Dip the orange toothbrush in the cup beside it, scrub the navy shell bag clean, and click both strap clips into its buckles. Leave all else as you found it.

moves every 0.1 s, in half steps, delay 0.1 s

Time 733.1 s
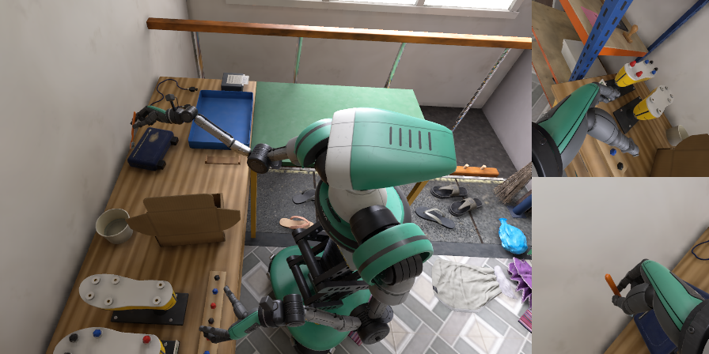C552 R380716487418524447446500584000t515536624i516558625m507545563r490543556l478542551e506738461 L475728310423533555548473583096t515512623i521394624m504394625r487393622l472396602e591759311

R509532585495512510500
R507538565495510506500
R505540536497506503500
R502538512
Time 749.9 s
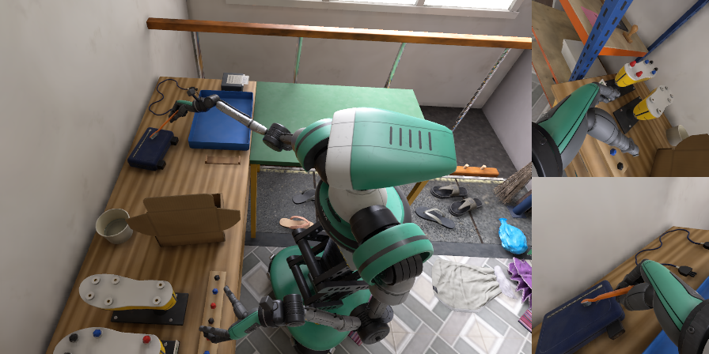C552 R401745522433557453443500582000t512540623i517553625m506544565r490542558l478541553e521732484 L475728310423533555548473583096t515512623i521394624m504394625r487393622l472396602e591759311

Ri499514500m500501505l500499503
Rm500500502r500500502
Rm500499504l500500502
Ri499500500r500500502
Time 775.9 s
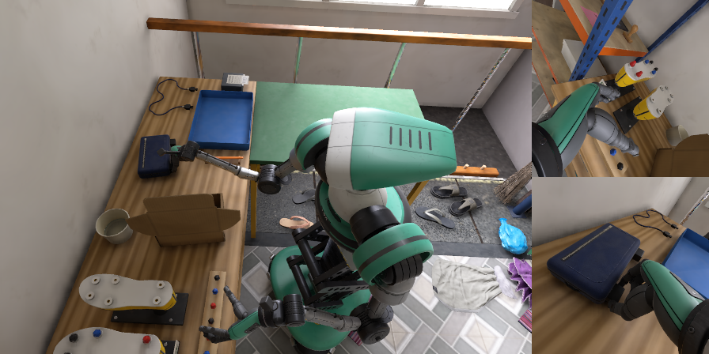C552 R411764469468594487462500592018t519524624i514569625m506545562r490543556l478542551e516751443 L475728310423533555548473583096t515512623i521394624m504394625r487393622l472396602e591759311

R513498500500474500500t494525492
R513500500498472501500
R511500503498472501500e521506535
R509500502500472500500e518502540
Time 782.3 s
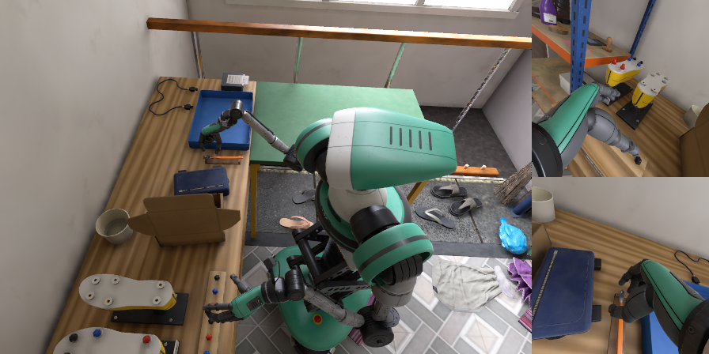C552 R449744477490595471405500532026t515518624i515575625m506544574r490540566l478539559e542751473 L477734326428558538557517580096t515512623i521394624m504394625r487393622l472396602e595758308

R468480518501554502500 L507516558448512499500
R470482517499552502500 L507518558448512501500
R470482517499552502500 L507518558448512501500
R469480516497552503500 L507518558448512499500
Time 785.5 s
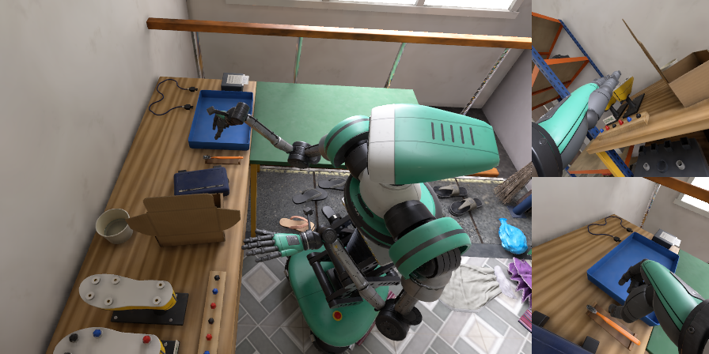C552 R465734493461591490475500597026t515518624i515575625m506544574r490540566l478539559e556746474 L516744363431570483568571517029t557396574i526357598m505347602r482355598l461380589e621758316

Lt499500500 B461507501
B474504500
Li500500499 B488501499
Lt497499500 B498497491
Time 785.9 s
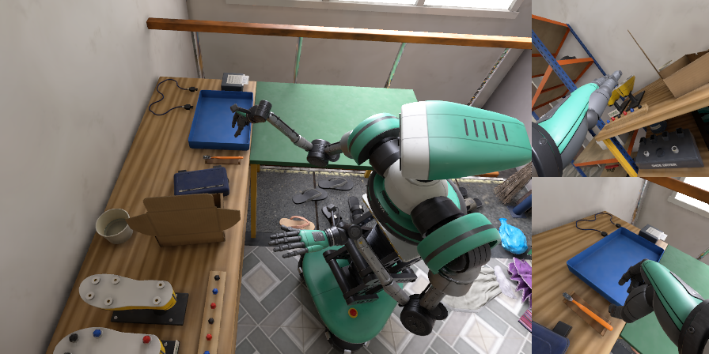C552 R478733496460591490475500597026t515518624i515575625m506544574r490540566l478539559e568746476 L529744365431570483568571517030t556396574i526357598m505347602r482355598l461380589e633758318

L494504500499500498500t500500501 B502490476
Lt501500500i500501500 B503482458
Lt501500500i501497496 B502477445
L500496508 B502474437
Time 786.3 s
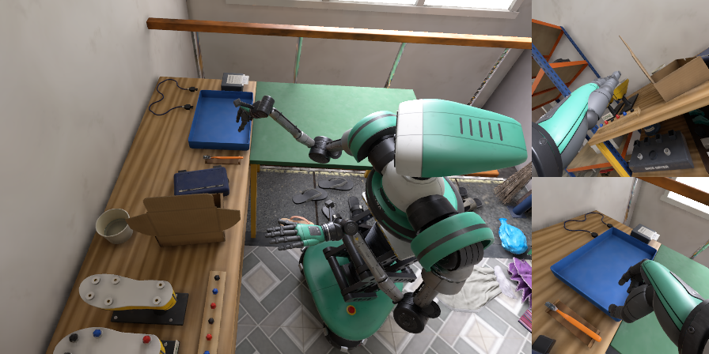C552 R484734513460592494484500599026t515518624i515575625m506544574r490540566l478539559e574746488 L523745378430571489570571511028t556396574i526361602m505347602r482355598l461380588e621758324

Lt501501500 B502474437
B502476443
Lt499500500i500501500 B502481455
Li500497496 B502489471
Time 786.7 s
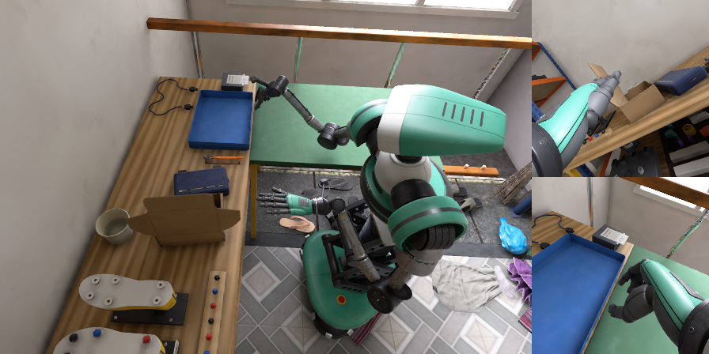C552 R502734548460592500501500600026t515518624i515575625m506544574r490540566l478539559e586746506 L517744409429571501571571498029t557397574i527359600m505347602r482355598l461380588e605758337

Li500497496 B501496489
B504499499
B509498502
B516497502
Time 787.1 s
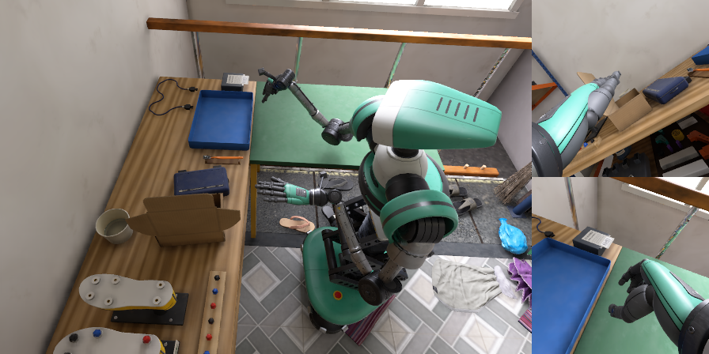C552 R506733553459591502504500600026t515518624i515575625m506544574r490540566l478539559e586746508 L516744414429570504570571496028t555396574i526360601m505347602r482355598l461379588e602758338

B522495503
B527494503
B532493503
B536492504
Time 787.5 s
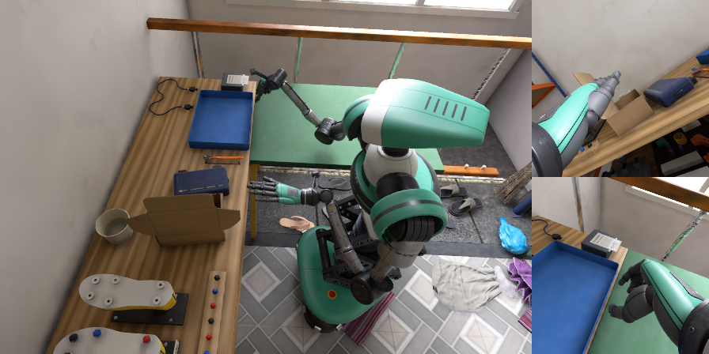C552 R495734554460591501504500600026t515518624i515575625m506544574r490540566l478539559e574746510 L506744415429570503570571497028t555396574i526360601m505347602r482355598l461379588e591758340

B539491504
B541491504
B544491504
B545490505
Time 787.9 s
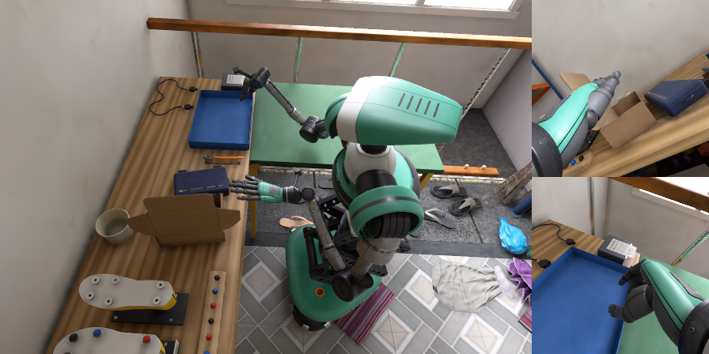C552 R476734556460591501503500600026t515518624i515575625m506544574r490540566l478539559e555746512 L489744416429570502570571497028t555396574i526360601m505347602r482355598l461379588e574758343

B545490505
L500500500 B544490505
B543491505
B540491504
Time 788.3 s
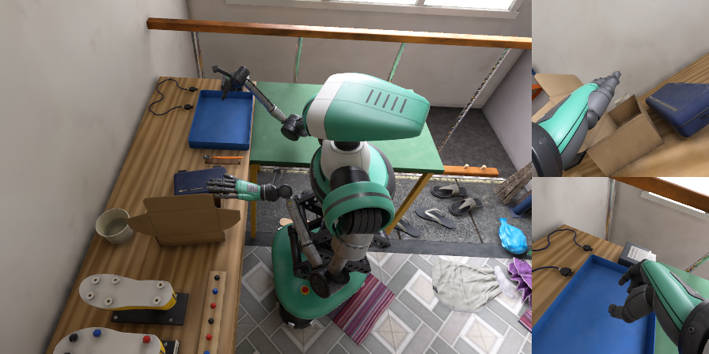C552 R454734557460592500501500600026t515518624i515575625m506544574r490540566l478539559e534746514 L469744417429571501571571499028t555396574i526360601m505347602r482355598l461379588e556758345

B537492504
Ll500501500 B533493504
B529494503
Ll499498497 B524494502
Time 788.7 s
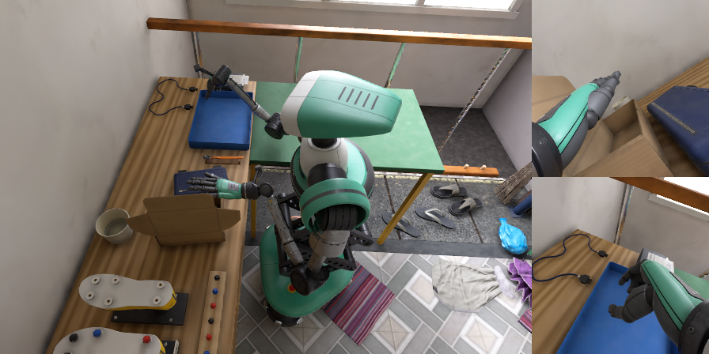C552 R437734557460592500500500600026t515518624i515575625m506544574r490540566l478539559e518746516 L453744418429571500571571499028t555396574i526360601m505347602r482355598l461380589e542758347

Ll499496495 B519496502
B513497502
hold
hold
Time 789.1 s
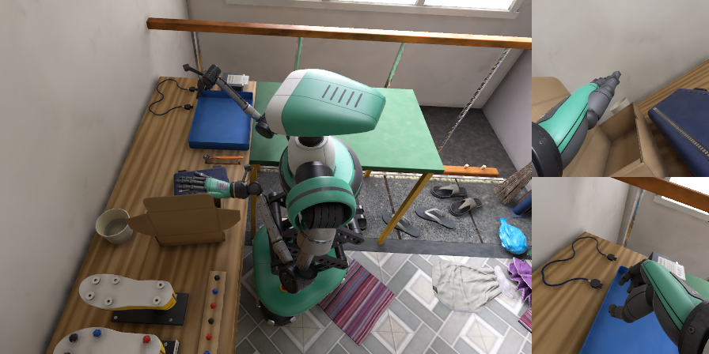C552 R428734557460592500499500600026t515518624i515575625m506544574r490540566l478539559e512746516 L446745418429571500571571500028t555396574i526360601m505347602r482355598l461380589e537758347

hold
hold
hold
R494504502499500498500 L498498501
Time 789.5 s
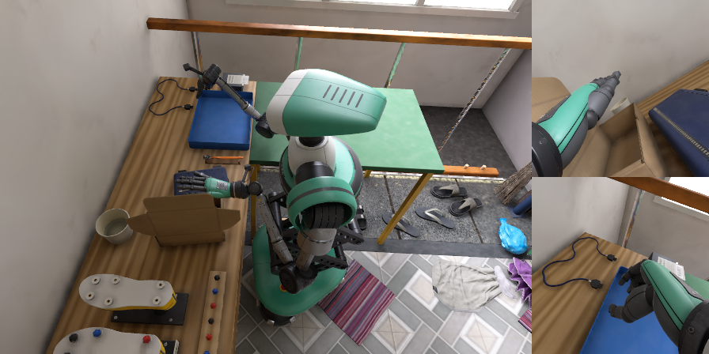C552 R429734557460591500499500600026t515518624i515575625m506544574r490540566l478539559e512746516 L447744418429571500570571500028t555396574i526359601m505347602r482355598l461380588e537758347

R483512512500500492500 L502488506500498494500
R465524523501500481500 L505478511500496485500
R444540536500502471500 L505466517501494477500
R430552544500502465500 L507458523502492472500
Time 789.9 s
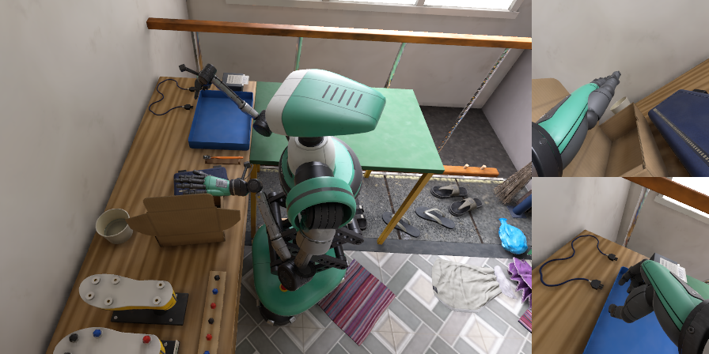C552 R422739562472596499500501600026t515518624i515575625m506544574r490540566l478539559e505740519 L448740420436577499577564502028t555396574i526359601m505347602r482355598l460380588e534760355

R428554545502502464500 L507458523500492473500
R432552544502502466500 L506464521500494473500i500501500
R441552539501502470500 L507468517501496477500i500497496e460488562
R453558531501500477500 L505476511501496483500e462486539
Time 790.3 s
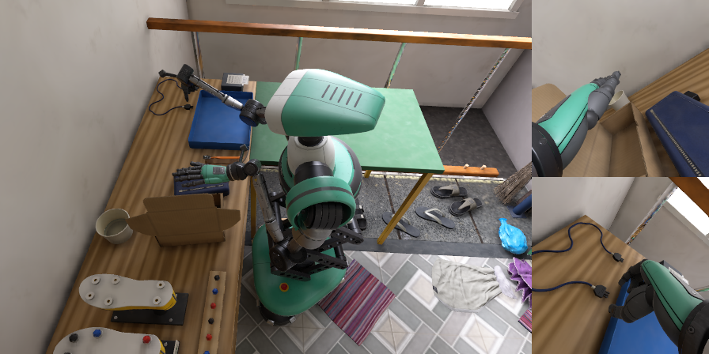C552 R410750570495600500502500600026t515518624i515575625m506544574r490540566l478539559e488725518 L449734425451587497587549506027t555396574i526361602m505347602r482355598l460379588e526759372

R472558517500500487500 L504486505i501495494e475488520
R487550506501500496500 L501494504499498496500e488494508
R498532501 Li500501500e496498501
R499512498 L502498499i500501500
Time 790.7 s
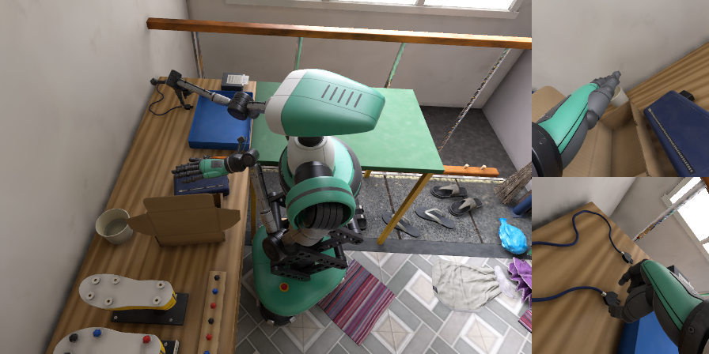C552 R405761574504600499502501600026t515518624i515575625m506544574r490540566l478539559e482719515 L450731426457590496590543508028t555396574i527359600m505347602r482355598l460379588e522757375

Li500497496
hold
hold
hold
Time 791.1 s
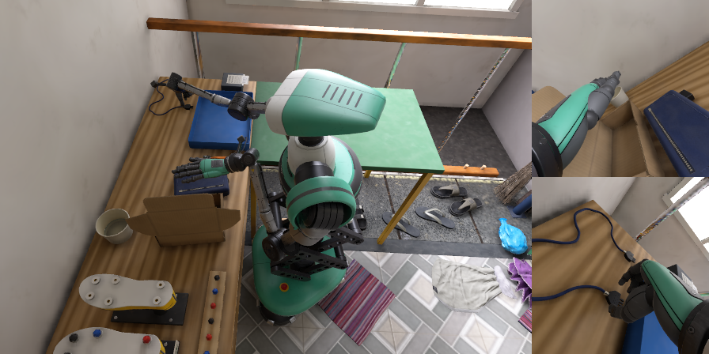C552 R405762574504600500502500600026t515518624i515575625m506544574r490540566l478539559e482720515 L450731426457590496590544508028t555396574i526360601m505347602r482355598l460379588e523757375

R502500499
hold
hold
R502502499
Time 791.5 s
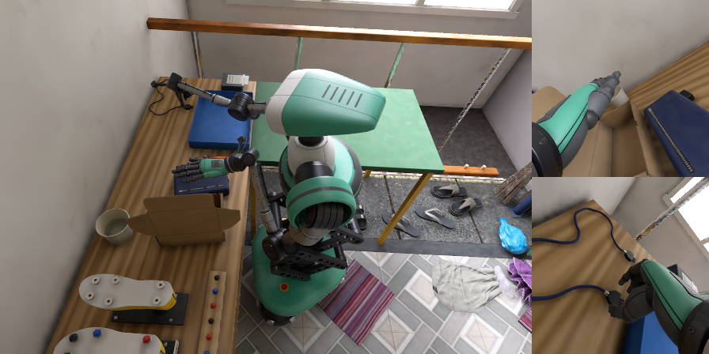C552 R405762574504600500502500600026t515518624i515575625m506544574r490540566l478539559e483720515 L450731426457590496590544508028t555396574i526359601m505347602r482355598l460379588e523757375

R514514498
R524526497500498500500 Li500501500l500501500
R518528499 Li501497496
R506522500 Ll500498497
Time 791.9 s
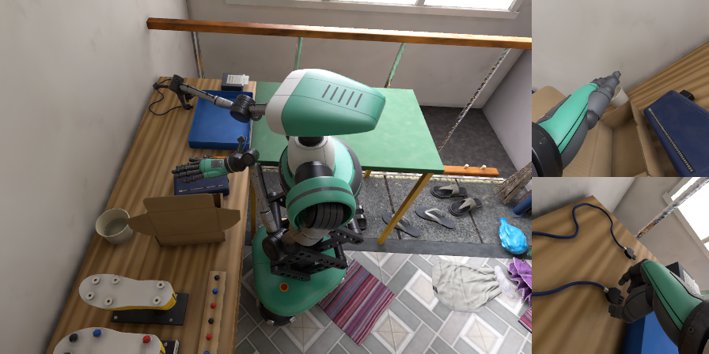C552 R409766573504600500501500600026t515518624i515575625m506544574r490540566l478539559e487725516 L450731426457590496590544508027t555396574i526361603m505347602r482355598l461381590e523757375

R500512500
hold
Li500497496l499497496
Li500501500l499497496
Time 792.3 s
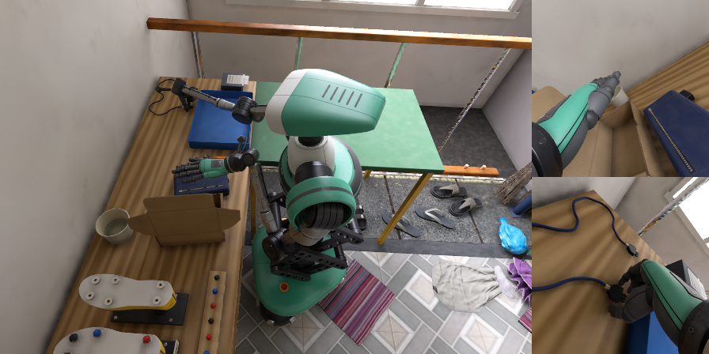C552 R409768573504600500501500600026t515518624i515575625m506544574r490540566l478539559e487725516 L450731426457590496590544508028t555396574i527359601m505347602r482355598l461380589e523757375

Li500497496
hold
hold
R500502500
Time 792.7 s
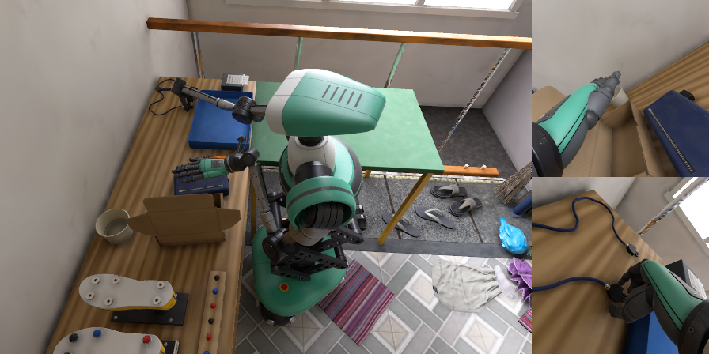C552 R409768573504600500501500600026t515518624i515575625m506544574r490540566l478539559e487725516 L450731426457590496590544508028t555396574i526360601m505347602r482355598l461379588e523757375

R500504500t500503500i500498500 Li500501500
Rt500505500i500496500 Li500497496
hold
R500506500t500505500i500496500
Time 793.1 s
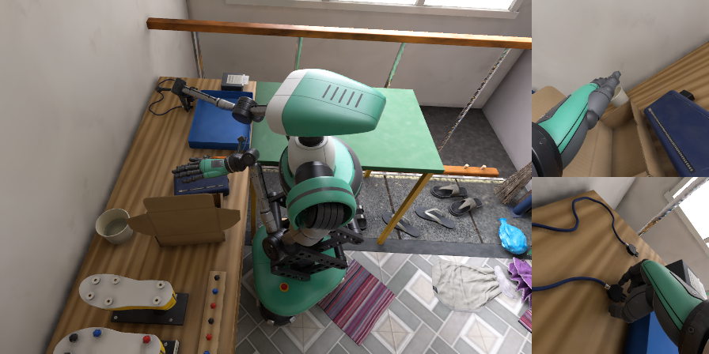C552 R409768573504600500501500600024t515520624i515573625m506544574r490540566l478539559e487725516 L450731426457590496590544508028t555396574i526361602m505347602r482355598l461379588e523757375

Rt501505500i500496500
Ri500496500
Rt501506500i500495500 Li500501500
Ri500495500 Li501497496
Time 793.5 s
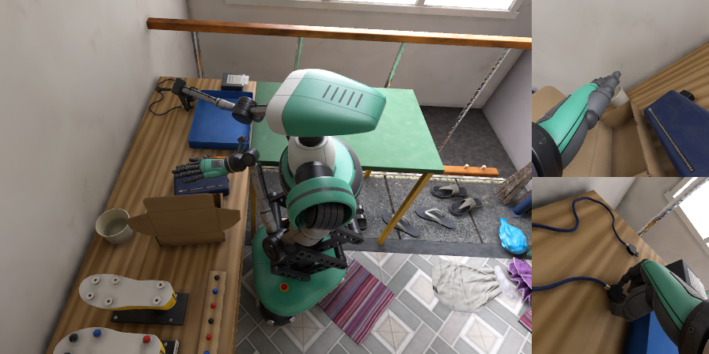C552 R409768573503600500501500600020t515522625i515570625m506544574r490540566l478539559e487725516 L450731426457590496590544508028t555396574i526359600m505347602r482355598l461379588e523757375

Rt500506500i500495500
Rt500507500i500497500
Rt501508498i501492498 Li500497496
Rt502516496i502485496m500500497r500500497l501500497 Li500501500
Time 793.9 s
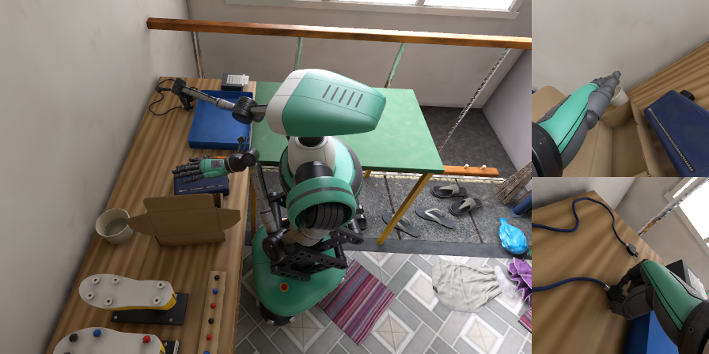C552 R409768573503600500501500600017t514524625i515569626m506544574r490540566l478539559e487725516 L450731426457590496590544508028t555396574i527359600m505347602r482355598l461379588e523757375

R502504499t502522493i503479493 Li500497496
R501490498i503481494m500500497r500500497
R501474489502502501500t502522494i503480494m500500497r500500497l501501498
R500468465501506504500m500500497l501501498
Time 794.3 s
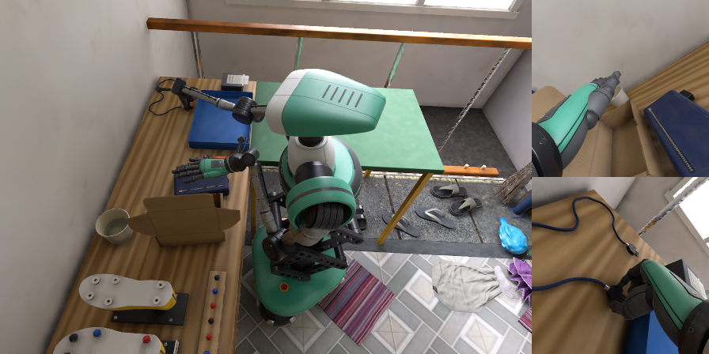C552 R409767573504600500501500600015t515526624i515567625m506544571r490540563l479539557e487726516 L450731426457590496590544508028t555396574i526359601m505347602r482355598l461379588e522757375

R499476435500510506500m500500497r500500497l500500498 Li500501500
R497486415500512508500m500500497r500500497l500500498 Li500497497l500501501
R498494409500512508500
R499498406500512508500i503479493m500500497r500501497l500501498 Ll500498497
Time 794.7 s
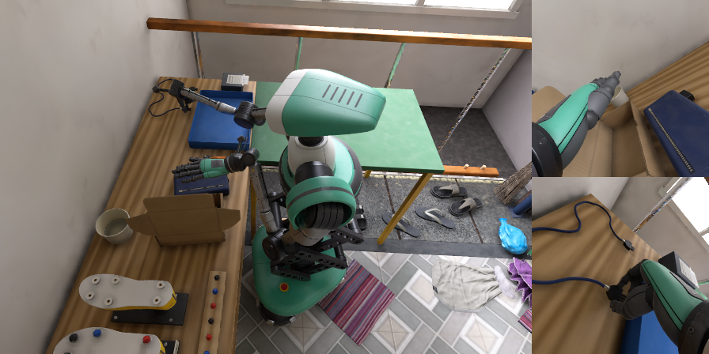C552 R408762558498600501508500600015t515526625i515567625m506544567r490540559l479540554e489733511 L450731426457590496590544508028t555396574i526360601m505347602r482355598l461380589e522757375

R498498404501514510500 Li500500499l499496495
R498500404501514510500m500500497l500501498 Li500500499
R498500404500512508500 Li500500499
R498500404502512508500m500501498r499501499l500501499e497518461 Li501497496
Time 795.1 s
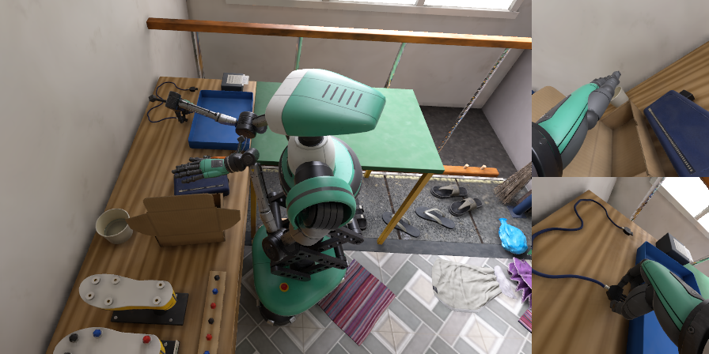C552 R408762536490599502519500598015t515526625i515567625m506544563r490541557l478541551e490739502 L450731426457590496590544508028t555396574i526360601m505347602r482355598l460379588e522757375

R498500404503514510500e497516461
R498500404501514510500
R498498404500512508500
R498498404502512508500e493512421 Li500497496
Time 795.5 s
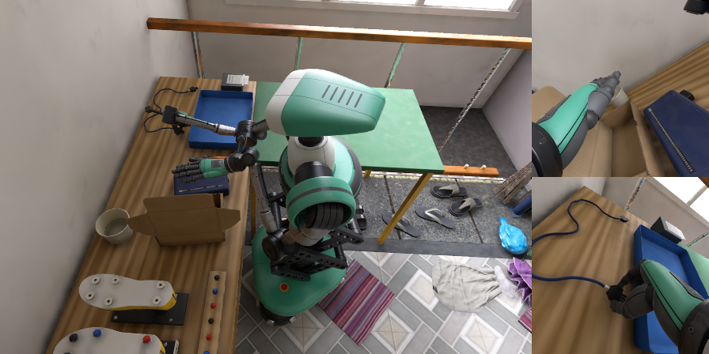C552 R407762518484599505528500596015t515526625i515567625m506545562r490542556l478542551e489742493 L450731426457590496590544508028t555396574i527360601m505347602r482355598l460379588e522757375

R498500404503512510500e495512401
R499504406503512510500e499508406 Ll500501500
R499508413504512507500e500502425
R499514434504510505500 Ll500498497
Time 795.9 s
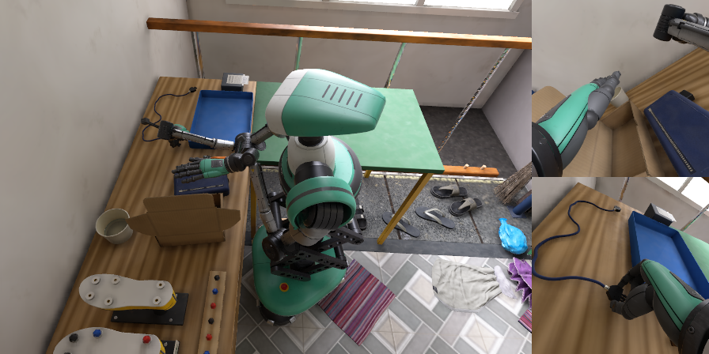C552 R407763498478597509537500593015t515526625i515567625m506545562r490542556l478542551e489744474 L450731426457590496590544508028t555396574i526360601m505347602r482355598l461381589e522757375

R499518454501506504500
R500522479
R500524494 Ll499497496
R500516500 Ll499497496
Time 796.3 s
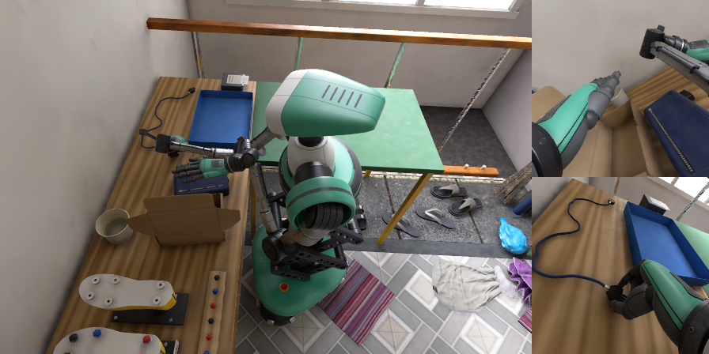C552 R406767490477597511540500592015t515526625i515567625m506545562r490542556l478542551e489744470 L450731426457590496590544508028t555396574i526359601m505347602r482355598l461380589e522757375

hold
hold
Rt501512497i502488497r500501500
Rt500501500i500499500r500500499
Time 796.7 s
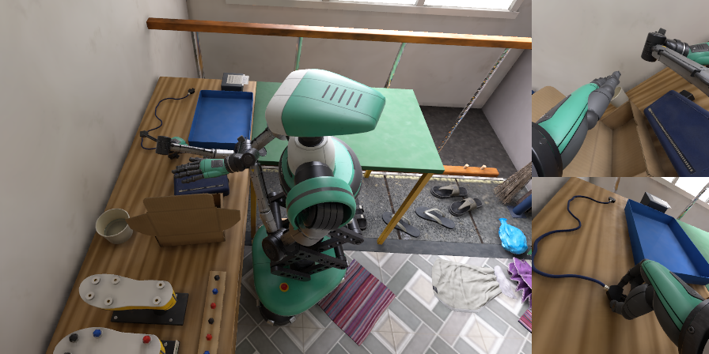C552 R406768490477597510540500592015t515526625i515567625m506545562r490542556l478542551e489744470 L450731426457590496590544508028t555396574i526359601m505347602r482355598l461379588e522757375

Rt500499500i500501500r500499500
Rt500498500i500501500r500499500
Ri500501500 Li500501500
Rt499497500i500502500r500501500 Li500497496
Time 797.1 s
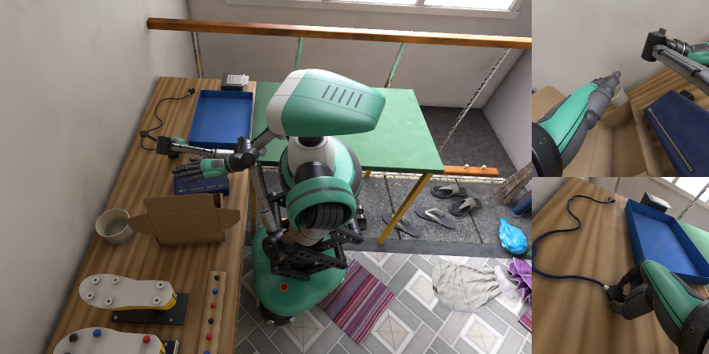C552 R406768490477597510540500592018t515524625i515570626m506545562r490541556l478542551e489744470 L450731426457590496590544508028t555396574i526359601m505347602r482355598l461379588e522757375

Rt499492500i500507500m500499504r500500503l500499501
Rt499491500i500507500m500499506r500499503l501498505
Rt500491500i501503500m500500506r500499507l500499504
Rm500500506l501498504
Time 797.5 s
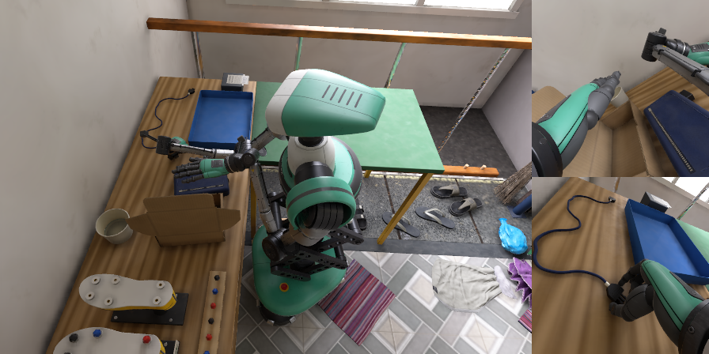C552 R406768490477597510540500592028t515518624i515577626m506544568r490540560l478540555e489744470 L450731426457590496590544508028t555396574i526359601m505347602r482355598l461379588e522757375

R500492500500498500500m500500505r500499503l501498503
R500474500500490500500m500499505r500500502l501499504 Li500501500
R501462502501480502500t500502500r500500502 Li501497496
R502466508501470502500t500504500r500500502
